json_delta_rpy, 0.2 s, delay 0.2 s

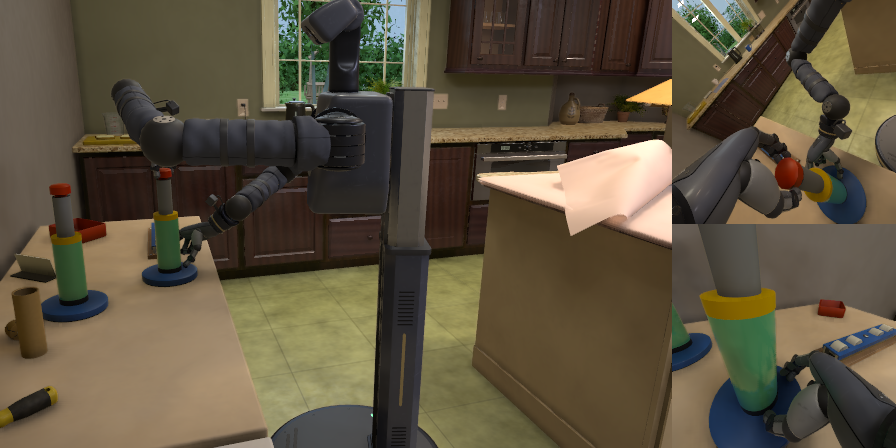R 491 -122 34, 33 49 -81, 88 -47 8, 56, tips 21 17 124, 24 89 126, 9 86 123, -10 41 64, -22 40 58. L 510 -88 293, 1 0 -100, 24 97 0, 41, tips 17 -18 124, 24 -74 126, 7 -75 126, -10 -43 56, -22 -42 51. Base. Camera 109 1299 546, -4 -96 -27, -100 3 2

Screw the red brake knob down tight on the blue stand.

{"right": {"grip": 0.72}, "left": {"position": {"x": -0.6, "y": 0.2, "z": 0.9}, "rotation": {"roll": 0.3, "pitch": -0.3, "yaw": 19.5}, "grip": 0.49, "thumb": {"thumb_x": -0.5, "thumb_y": -1.0, "thumb_z": 0.0}, "ring": {"ring_x": 0.0, "ring_y": -0.8, "ring_z": 2.3}, "little": {"little_x": 0.9, "little_y": 1.2, "little_z": 3.3}}}
